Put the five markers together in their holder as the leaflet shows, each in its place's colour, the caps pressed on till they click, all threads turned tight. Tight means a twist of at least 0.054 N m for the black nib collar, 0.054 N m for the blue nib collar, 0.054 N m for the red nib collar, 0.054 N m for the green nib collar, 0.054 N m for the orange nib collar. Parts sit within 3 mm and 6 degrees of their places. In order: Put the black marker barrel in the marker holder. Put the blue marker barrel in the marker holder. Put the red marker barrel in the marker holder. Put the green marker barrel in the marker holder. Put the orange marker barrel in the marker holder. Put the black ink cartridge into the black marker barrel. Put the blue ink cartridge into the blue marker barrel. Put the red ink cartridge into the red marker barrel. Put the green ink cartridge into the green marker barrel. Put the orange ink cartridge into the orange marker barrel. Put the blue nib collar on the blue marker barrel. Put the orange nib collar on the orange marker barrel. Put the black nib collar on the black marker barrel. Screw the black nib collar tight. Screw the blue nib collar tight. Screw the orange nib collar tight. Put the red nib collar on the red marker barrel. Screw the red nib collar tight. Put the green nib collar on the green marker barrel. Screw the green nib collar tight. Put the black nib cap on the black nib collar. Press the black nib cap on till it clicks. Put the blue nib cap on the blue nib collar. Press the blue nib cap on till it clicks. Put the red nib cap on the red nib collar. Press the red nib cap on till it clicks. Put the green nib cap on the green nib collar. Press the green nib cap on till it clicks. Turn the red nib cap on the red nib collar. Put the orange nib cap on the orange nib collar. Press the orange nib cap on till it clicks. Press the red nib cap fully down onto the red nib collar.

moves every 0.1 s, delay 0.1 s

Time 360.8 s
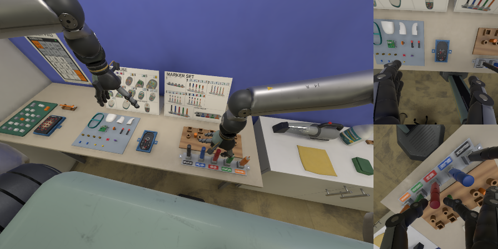C555 R537638312500600500428500570029t500476645i523597634m500522647r477598633e602535299 L429594347500600500598500479126t500576645i523426647m500426647r477426647e379513293

hold
R501495498
R501487498
R501482500500494499500
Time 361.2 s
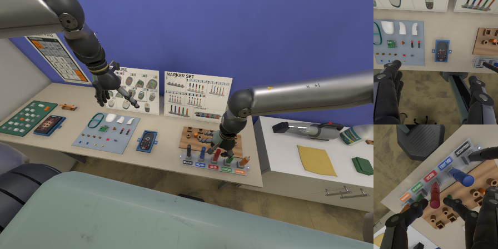C555 R537638312500600500428500570029t500476645i523598634m500522647r477602629e603534298 L429594347500600500598500479126t500576645i523426647m500426647r477426647e379513293

R501480502500485499500e498481497
R500483504500476500500
R501488506500469500500
R502493506500466500500
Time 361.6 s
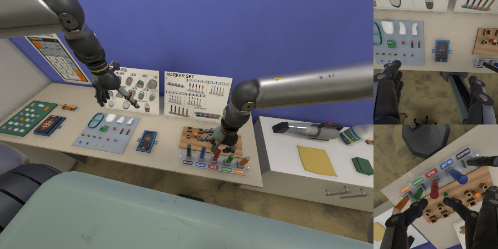C555 R537630313500600500416500554029t500476645i523598633m500522647r477602629e602528297 L429594347500600500598500479126t500576645i523426647m500426647r477426647e379513293

R502496507500466500500
R502498506500466500500e496493500
R502498506500465500500e495493500
R501498506500465500500e496494500
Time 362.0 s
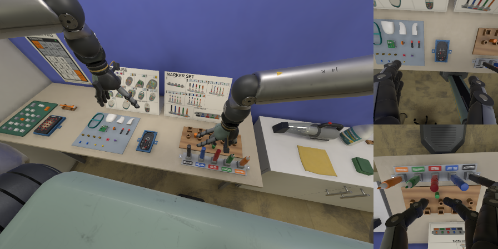C555 R537628316500600500400500505029t500476645i523598633m500522647r477602629e601525296 L429594347500600500598500479126t500576645i523426647m500426647r477426647e379513293

R501499506500466500500e497494500
R502500506500465500500
R502500506500465500500
R502500506500465500500
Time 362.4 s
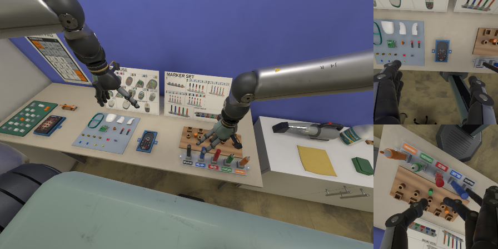C555 R538628319500600500411500455029t500476645i523598633m500522647r477602629e600522296 L429594347500600500598500479126t500576645i523426647m500426647r477426647e379513293

R501499506500466500500
R501499506500465500500e493493501
R502500506500466500500e493491500
R502500506500466500500
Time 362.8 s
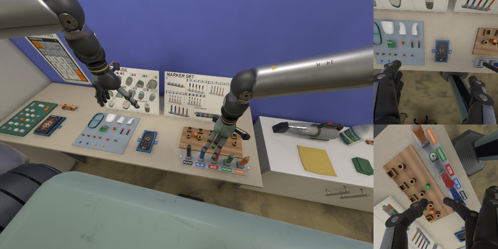C555 R538628322500600500445500416029t500476645i523598633m500522647r477602629e598520296 L429594347500600500598500479126t500576645i523426647m500426647r477426647e379513293

R502501506500465500500
R501501506500465500500
R502502506500466500500
R501503506500465500500
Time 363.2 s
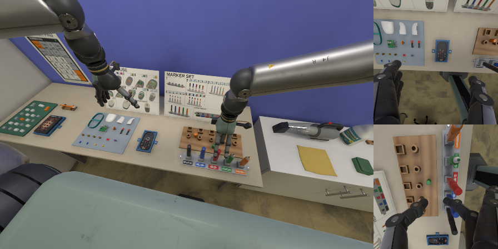C555 R538629326500600500494500400029t500476645i523598633m500522647r477602629e596518297 L429594347500600500598500479126t500576645i523426647m500426647r477426647e379513293

R501504506500466500500e492495502
R502506506500466500500e491496503
R502507506500465500500e491498503
R501510506500465500500e493504505
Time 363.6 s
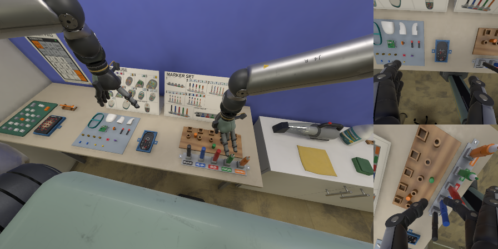C555 R539631329500600500544500410029t500476645i523598633m500522647r477602629e592516297 L429594347500600500598500479126t500576645i523426647m500426647r477426647e379513293

R502513506500465500500e499512506
R502523506500468500500e498518509
R502536505500471500500e495526512
R501541503500480500500e496534513
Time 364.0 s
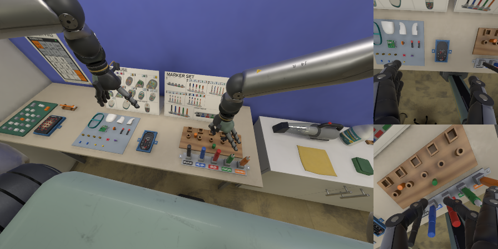C555 R539638332500600500582500443029t500476645i523598633m500522647r477602629e590520300 L429594347500600500598500479126t500576645i523426647m500426647r477426647e379513293

R501538501501491500500e500534510
R501529499e502526506
R501518498e500519504
R501509498e501512502
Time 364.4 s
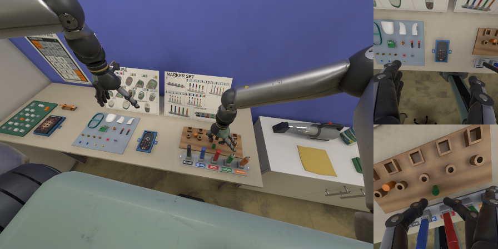C555 R539654333500600500591500459029t500476645i523598633m500522647r477602629e589533304 L429594347500600500598500479126t500576645i523426647m500426647r477426647e379513293

hold
hold
R501500499
R501505498
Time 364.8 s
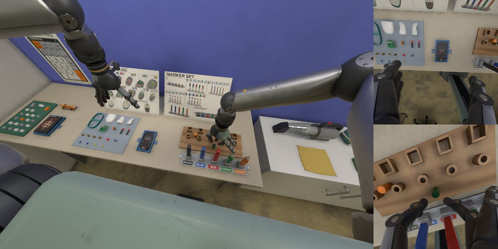C555 R539656333500600500591500459029t500476645i523598633m500522647r477602629e590536305 L429594347500600500598500479126t500576645i523426647m500426647r477426647e379513293

R502511497
R502516498
R501519499e501519502
R501516498e503522501
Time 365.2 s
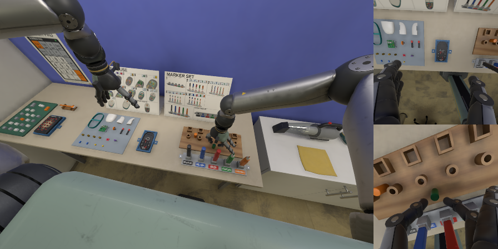C555 R540661333500600500591500459029t500476645i523598633m500522647r477602629e590539305 L429594347500600500598500479126t500576645i523426647m500426647r477426647e379513293

R501510499500500500500e504517500
R501504499e502509500
Re498502501
R500499499
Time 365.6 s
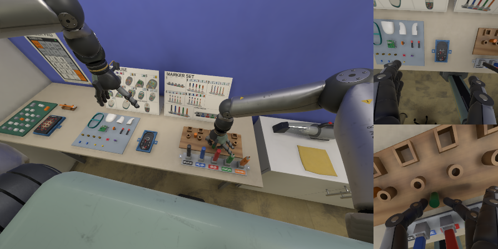C555 R539666332500600500591500459029t500476645i523598633m500522647r477602629e591546305 L429594347500600500598500479126t500576645i523426647m500426647r477426647e379513293

Rt500502500m500498500
Rt500505500m500495500
Rt500505500m500495500
Rt500505500m500495500
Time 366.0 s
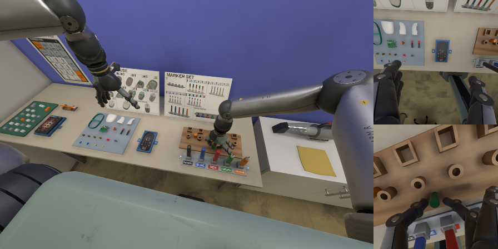C555 R539667333500600500591500459024t500478645i523598633m500520647r477602629e591546306 L429595347500600500598500479126t500576645i523426647m500426647r477426647e379513293

Rt500505500m500495500
Rt500505500m500495500
Rt500502499m500496498
Rt500506498i500503498m500490496r500497503
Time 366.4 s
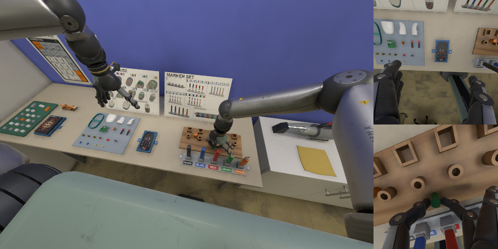C555 R539667333500600500591500459017t500482645i523598633m500517647r477602629e591546306 L429595347500600500598500479126t500576645i523426647m500426647r477426647e379513293

Rt500510496i500499501m500484493r500494505
Rt500511495i500496503m500484493r500494505
Rt500512496i500493505m500484494r500494505
Rt500511496i500493505r500494505
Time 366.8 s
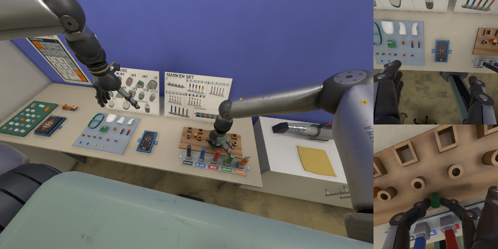C555 R539667333500600500591500459015t500482645i523597634m500515646r477598634e591546306 L429595347500600500598500479126t500576645i523426647m500426647r477426647e379513293

Ri500493504r500493505
Ri500493504
Ri500493504
R501498499i500493504r500496502
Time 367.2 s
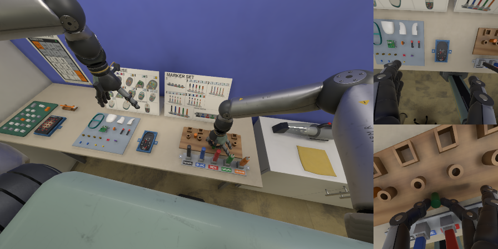C555 R539667333500600500591500459015t500483645i523588640m500515646r477590639e591546306 L429595347500600500598500479126t500576645i523426647m500426647r477426647e379513293

R501491499i500493503r500495503
R501482499
R500471499500500501500i500496502r500495503
R500461499
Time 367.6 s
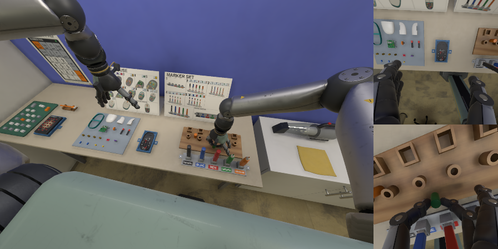C555 R540663333500600500591500459015t500483645i523579644m500515646r477585642e591544305 L429595347500600500598500479126t500576645i523426647m500426647r477426647e379513293

R501452498500503500500
R502448496500507500500
R504453494499518500500
R506464490499529500500
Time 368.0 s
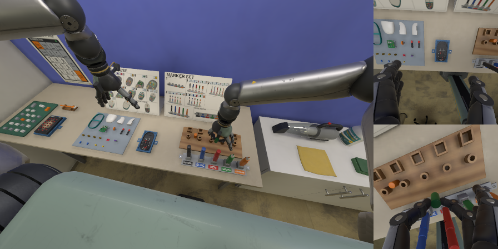C555 R540644332500600501589501455015t500483645i523578645m500515646r477582644e596532301 L429595347500600500598500479126t500576645i523426647m500426647r477426647e379513293

R507474489500534500500e511490490
R507483489500535500500e511494491
R507489488499535500500e510499493
R507491488499535500500
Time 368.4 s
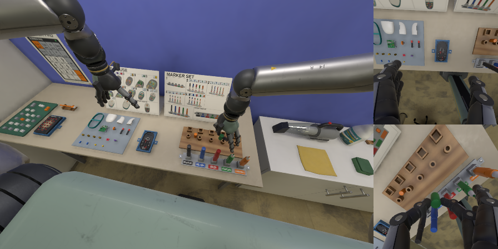C555 R542631328500600500559501419015t500483645i523578645m500515646r477582644e602526297 L429594347500600500598500479126t500576645i523426647m500426647r477426647e379513293

R507493489500534500500
R507495489500535500500
R507496488500535500500
R507497488500535499500e506500496
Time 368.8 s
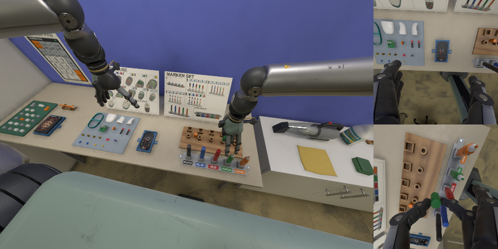C555 R545628324499600500511500401015t500483645i523578645m500515646r477582644e607527294 L429594347500600500598500479126t500576645i523426647m500426647r477426647e379513293

R507498489500535500500e502491495
R507498489500534500500e505492494
R507498488500535500500e507499494
R507498489500535500500
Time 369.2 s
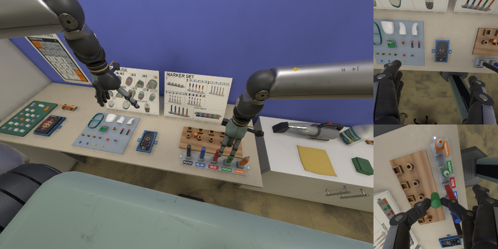C555 R548627320500600500460500409015t500483645i523578645m500515646r477582644e610525291 L429594347500600500598500479126t500576645i523426647m500426647r477426647e379513293

R507499489500535500500
R507500488500534500500
R507500488500534500500e508502494
R507499489500535500500e503492494
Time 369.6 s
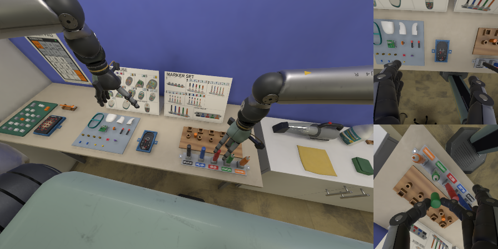C555 R551627315500600500419500441015t500483645i523578645m500515646r477582644e614527288 L429594347500600500598500479126t500576645i523426647m500426647r477426647e379513293

R507500489500536500500e503492494
R506502489500534500500e506500495
R506503490500529500500e507505496
R505503492500523500500e505505497
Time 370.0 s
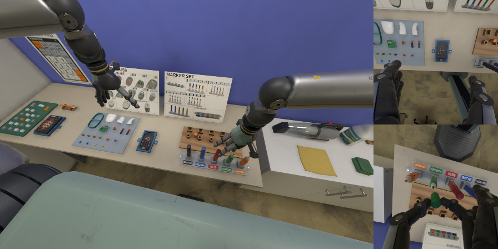C555 R553627311500600500401500489015t500483645i523578645m500515646r477582644e616525286 L429594347500600500598500479126t500576645i523426647m500426647r477426647e379513294

R504504494500516500500
R502505496500509500500
hold
hold
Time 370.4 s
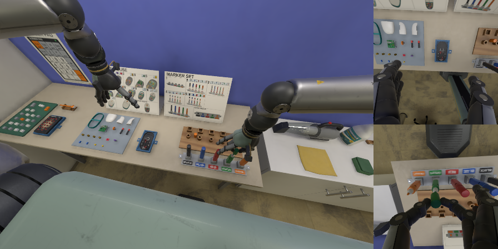C555 R555629309500600500401500514015t500483645i523578645m500515646r477582644e618527285 L429594347500600500598500479126t500576645i523426647m500426647r477426647e379513293

hold
R500500499
R500502499
R500503499
R501504499
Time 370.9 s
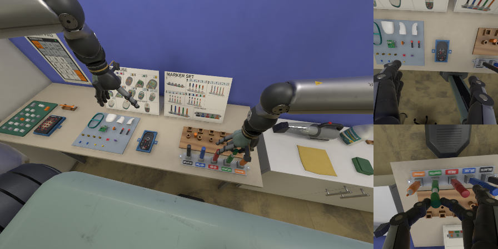C555 R554630309500600500401500515015t500483645i523578645m500515646r477582644e618528285 L429594347500600500598500479126t500576645i523426647m500426647r477426647e379513293

R501505499
R501506499
R500505499
R500505499
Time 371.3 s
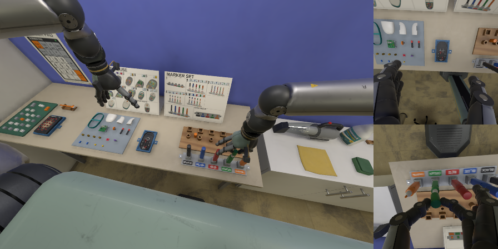C555 R555632309500600500401500515015t500483645i523578645m500515646r477582644e617529286 L429594347500600500598500479126t500576645i523426647m500426647r477426647e379513293

R500505499
R501505499
R501505499
R501505499
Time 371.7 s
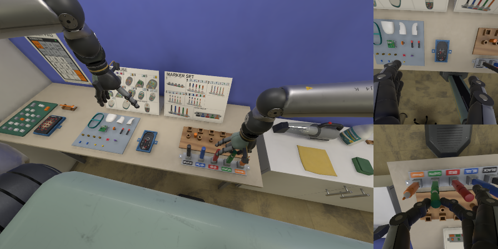C555 R555635309500600500401500515015t500483645i523578645m500515646r477582644e617531287 L429594347500600500598500479126t500576645i523426647m500426647r477426647e379513293

R500505498
R500505498
R500505499
R501505499
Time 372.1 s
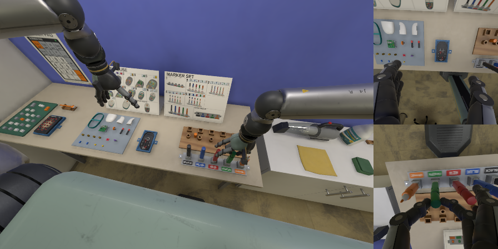C555 R554637309500600500401500515015t500483645i523578645m500515646r477582644e617533287 L429594347500600500598500479126t500576645i523426647m500426647r477426647e379513293

R501504499
hold
R501499499
hold
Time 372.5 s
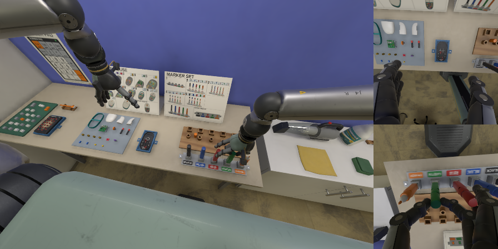C555 R554638309500600500401500515015t500483645i523578645m500515646r477582644e617533288 L429594347500600500598500479126t500576645i523426647m500426647r477426647e379513294

hold
hold
hold
hold
